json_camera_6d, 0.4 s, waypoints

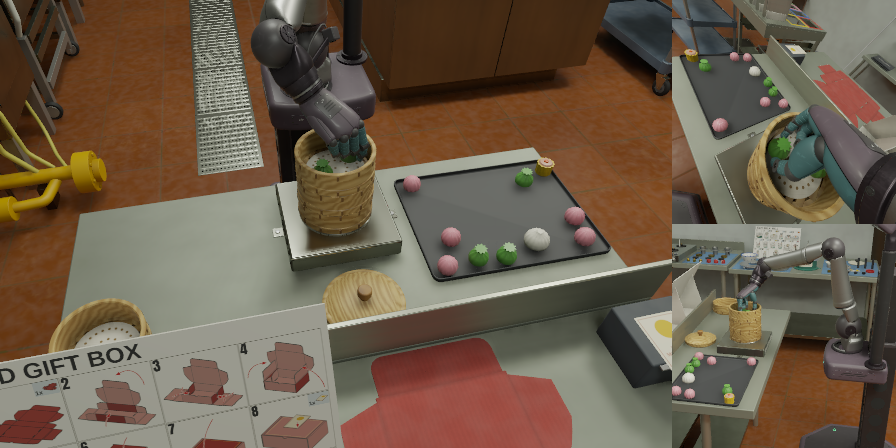R 26 -139 962, 17 54 83, 73 49 -47, 21, tips 15 21 124, 15 71 126, 6 44 67, -10 41 60, -22 40 55. Base. Camera 775, 0 -69 -72
{"arm": {"position": [0.026, -0.139, 0.962], "rotation": [0.660, -0.683, 0.313, 0.733, 0.493, -0.469], "gripper": 0.021, "thumb": [0.015, 0.021, 0.124], "index": [0.015, 0.071, 0.126], "middle": [0.006, 0.044, 0.067], "ring": [-0.010, 0.041, 0.060], "little": [-0.022, 0.040, 0.055]}, "base": [0.000, 0.000, 0.000]}

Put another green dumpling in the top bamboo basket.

{"arm": {"position": [0.039, -0.182, 0.923], "rotation": [0.693, -0.658, 0.294, 0.699, 0.516, -0.494], "gripper": 0.033, "thumb": [0.015, 0.013, 0.124], "index": [0.015, 0.080, 0.125], "middle": [0.006, 0.044, 0.072], "ring": [-0.010, 0.041, 0.063], "little": [-0.022, 0.040, 0.057]}, "base": [0.000, 0.000, 0.000]}
